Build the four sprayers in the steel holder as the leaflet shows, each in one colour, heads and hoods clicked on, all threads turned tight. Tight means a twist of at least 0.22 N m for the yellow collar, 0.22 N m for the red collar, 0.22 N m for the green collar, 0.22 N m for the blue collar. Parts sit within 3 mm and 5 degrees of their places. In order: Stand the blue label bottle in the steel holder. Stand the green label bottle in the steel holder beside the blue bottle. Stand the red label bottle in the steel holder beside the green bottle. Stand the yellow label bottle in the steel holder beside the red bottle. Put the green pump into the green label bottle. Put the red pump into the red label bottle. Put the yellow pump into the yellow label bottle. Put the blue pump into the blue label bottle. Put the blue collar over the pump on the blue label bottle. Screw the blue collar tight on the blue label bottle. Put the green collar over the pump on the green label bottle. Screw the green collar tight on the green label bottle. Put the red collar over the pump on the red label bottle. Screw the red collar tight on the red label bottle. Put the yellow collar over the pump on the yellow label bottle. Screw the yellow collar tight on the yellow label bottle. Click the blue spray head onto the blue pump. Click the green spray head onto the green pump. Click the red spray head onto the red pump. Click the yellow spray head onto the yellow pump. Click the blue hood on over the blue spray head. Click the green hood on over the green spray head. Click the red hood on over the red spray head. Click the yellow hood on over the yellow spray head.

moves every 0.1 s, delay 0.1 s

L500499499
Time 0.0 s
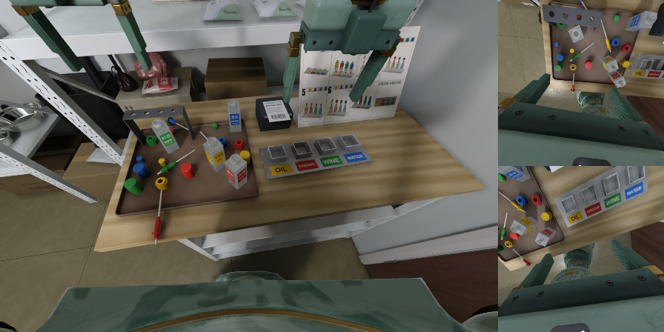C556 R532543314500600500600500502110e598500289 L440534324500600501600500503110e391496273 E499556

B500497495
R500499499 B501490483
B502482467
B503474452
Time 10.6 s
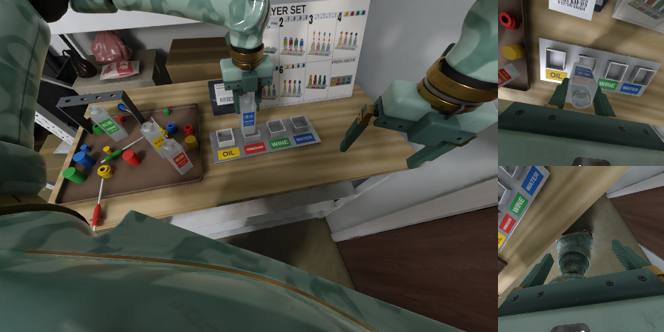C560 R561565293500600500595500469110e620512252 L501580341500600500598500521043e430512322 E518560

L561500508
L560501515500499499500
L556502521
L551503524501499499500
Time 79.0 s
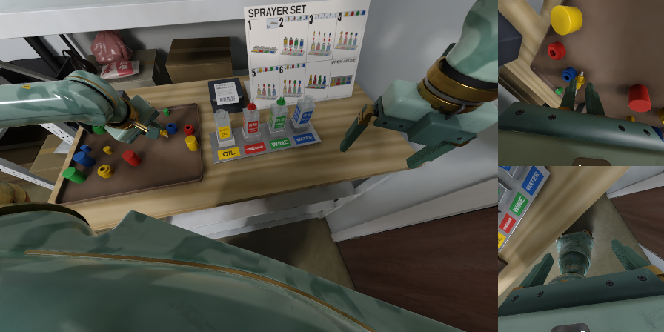C560 R561565293500600500595500469110e620512252 L428597336501589546432534436019e368532273 E518560

L498511506500501501500
L498515508
L500517508500500500500
L500515508
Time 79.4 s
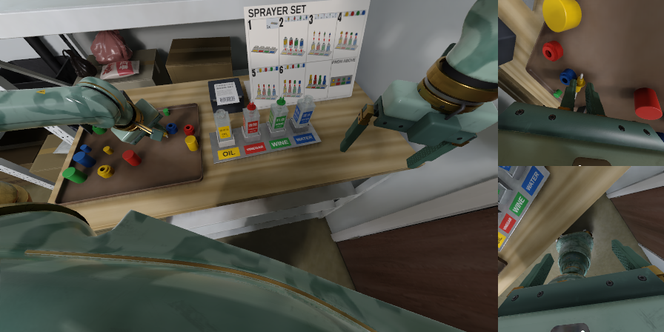C560 R561565293500600500595500469110e620512252 L427603339500589546431534436019e369534275 E518560

L500512507
L500509504
L500505502
L500502501
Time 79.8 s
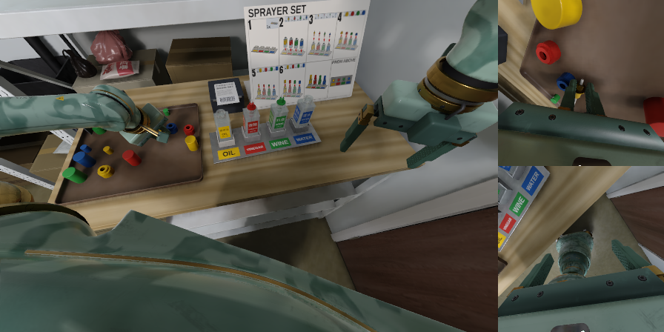C560 R561565293500600500595500469110e620512251 L427608342501589546431534436019e370537278 E518560

L500500500
hold
L500499499500500500481
hold
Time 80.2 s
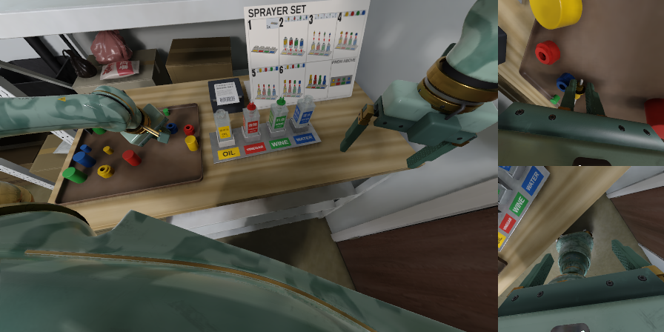C560 R561565293500600500595500469110e620512252 L427608342501589546431534436019e370537278 E518560

hold
hold
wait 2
L500496500
L500491500
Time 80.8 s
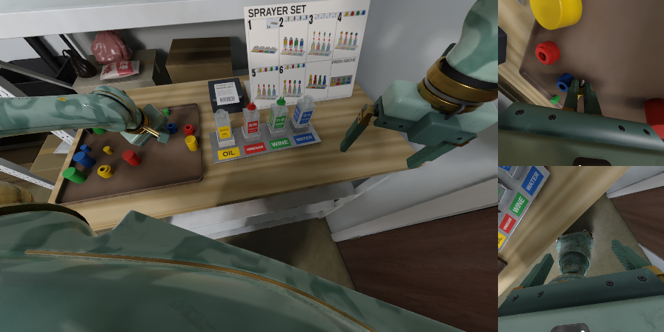C560 R561565293500600500595500469110e620512252 L427608342501589546431534436012e370537278 E518560

L500483499498500499500
L502476499495499497500
L507470498489497494500
L512465497483495490500
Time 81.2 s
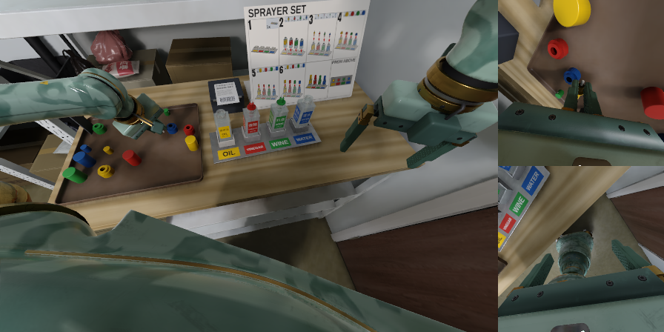C560 R561565293500600500595500469110e620512252 L428600342503591541433532433012e370535277 E518560

L520462496479494486500
L526460495478493484500
L529461495478492483500
L532462495479491482500e512500522
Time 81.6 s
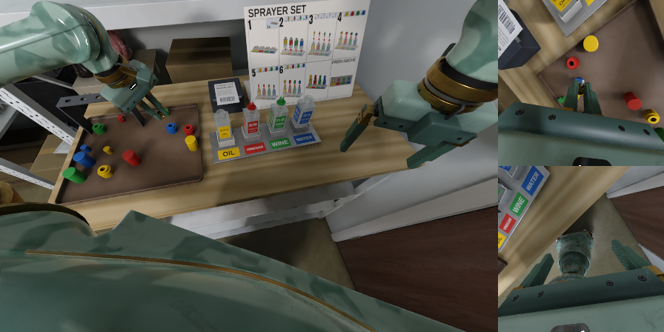C560 R561565293500600500595500469110e620512252 L437583340521597513447523418012e372536283 E518560

L534463496481491480500e510498517
L535463498482490479500
L535465498483489479500
L536467499485489478500
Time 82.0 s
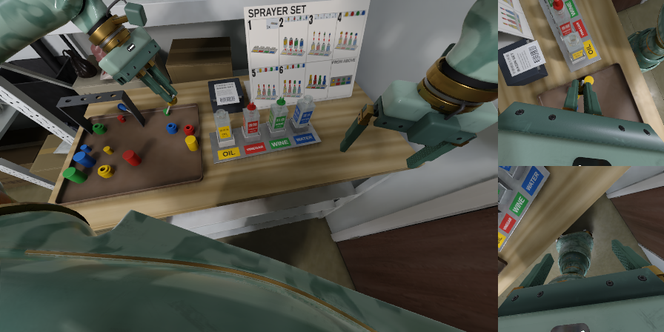C560 R561565293500600500595500469110e620512252 L452567339549587492465511407012e377536291 E518560

L536467499486488477500
L536468500488487477500
L534471501489487478500
L531474502491488480500
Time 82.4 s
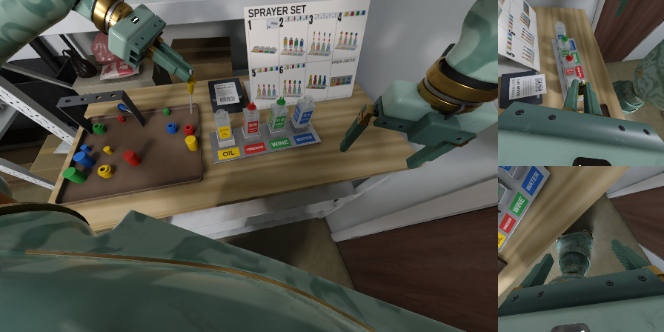C560 R561565293500600500595500469110e620512252 L468553339577563489485501401012e379537293 E518560

L525480501494491484500
L519487501496493488500
L512494500498496493500
L507498500499498496500
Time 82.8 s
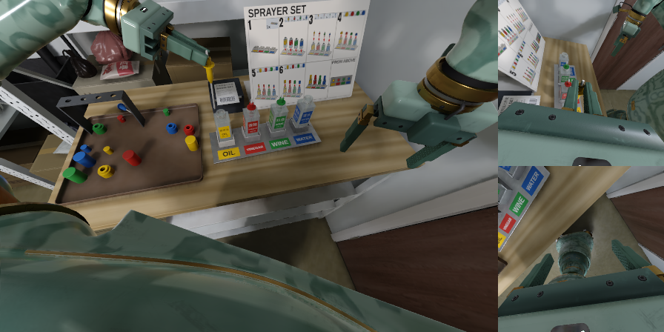C560 R561565293500600500595500469110e620512252 L478545339590544495497494400012e379539294 E518560

hold
hold
hold
hold
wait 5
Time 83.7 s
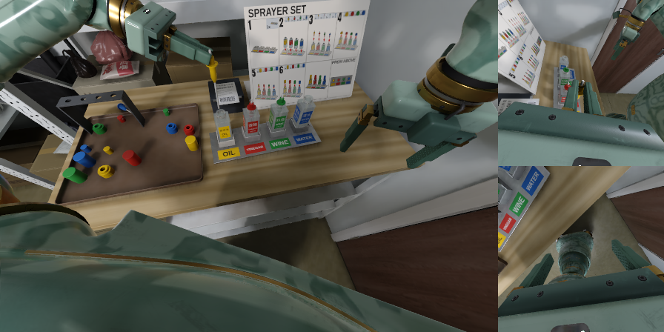C560 R561565293500600500595500469110e620512252 L480545340591542495498493400012e379539294 E518560

L500503498502500499500
L500506497503500497500
L499510497
L499515499
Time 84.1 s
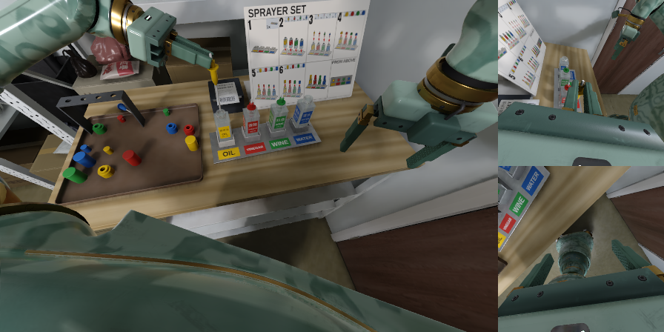C560 R561565293500600500595500469110e620512252 L480547339592540496498496400012e378540292 E518560

L500522500
L500529500
L500531499500499500500
L500531499
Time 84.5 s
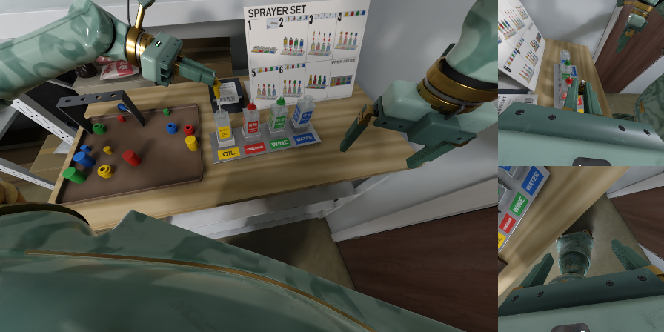C560 R561565293500600500595500469110e620512252 L480558339592540496497496400012e378542291 E518560

L500532499
L500531500e501506500
L499526500e501505500
L499519500e501505500
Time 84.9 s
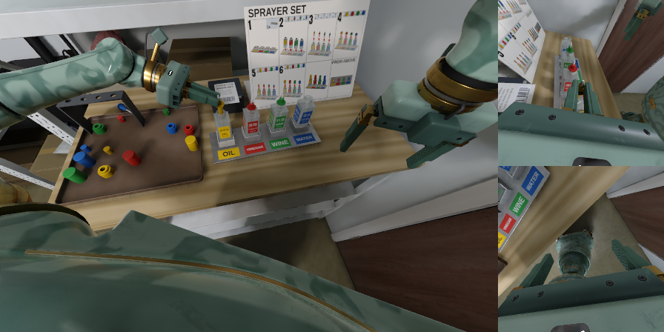C560 R561565293500600500595500469110e620512251 L480572339592539496498496400012e378545290 E518560

L500513499e500502500
L500507499
hold
hold
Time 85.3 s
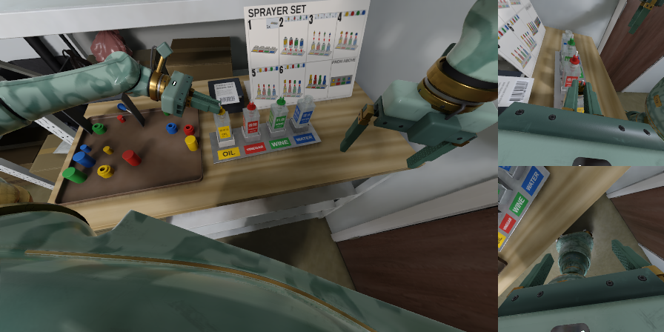C560 R561565292500600500595500469110e620512251 L479577339592540497498496400012e378546290 E518560

L500500500500500500513
hold
hold
hold
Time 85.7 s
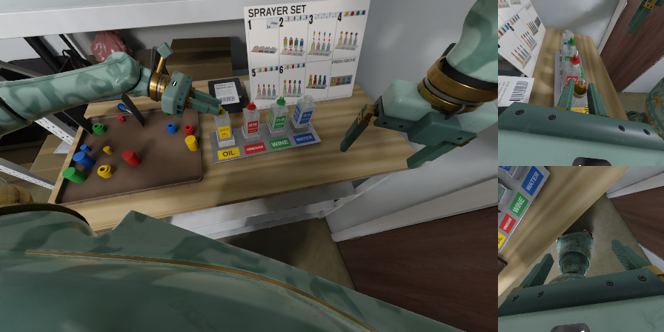C560 R561565293500600500595500469110e620512251 L479577339592540497498496400025e378547290 E518560

L499499499
L493496499
L485493501500501501503
L473490503500504506500
L462489507499507513500
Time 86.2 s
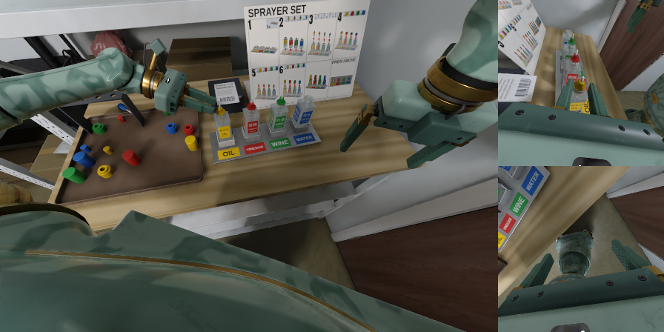C560 R561565293500600500595500469110e620512252 L475575339591541495497496400028e377545289 E518560

L457490511499510519500
L455492515500513523500
L454494519501514525500
L454495521501515525500
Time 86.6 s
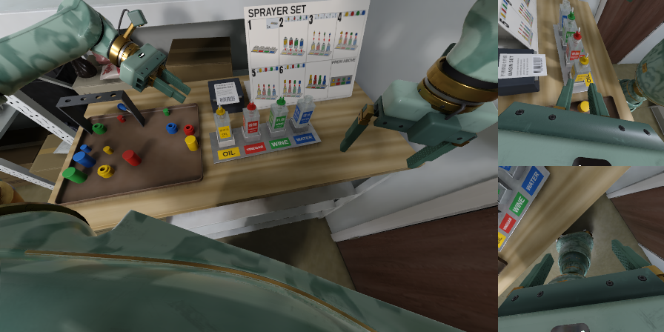C560 R561565293500600500595500469110e620512252 L455571345573566482483492402028e378541291 E518560

L454496521502515525500
L453497522504515526500
L452499524506516526500
L452500525507516525500e519479519
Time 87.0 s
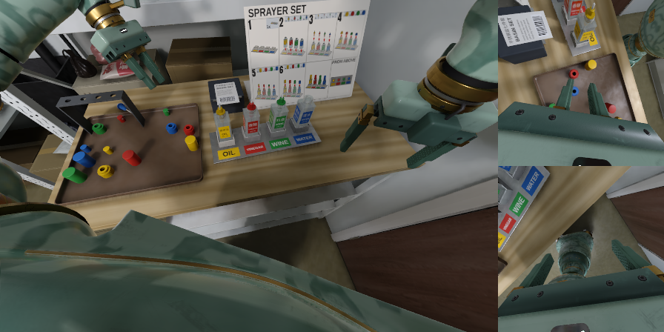C560 R561565293500600500595500469110e620512252 L434569354539588472465486407028e387538302 E518560

L452502525508516525500e516480515
L451503526509517525500e513485510
L451506526510517524500e508491506
L452510526510516522500e504500504
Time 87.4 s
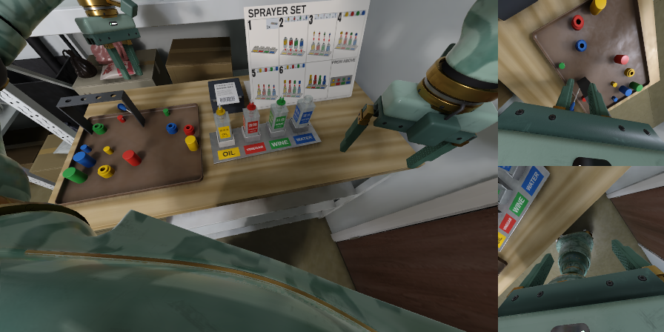C560 R561565293500600500595500469110e620512252 L412571365498597478449480416028e394531309 E518560

L450518526508512516500
L450527526505507509500
L455537520503503505500
L463544513
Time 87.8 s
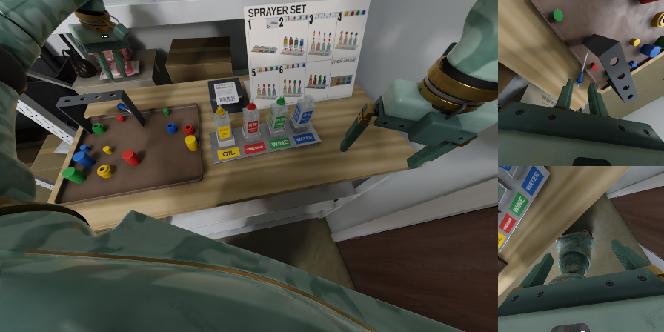C560 R561565292500600500595500469110e621512251 L391580376477597487442476422028e397534311 E518560

L474540506502501501500
L485532502
L493520500
L497510500
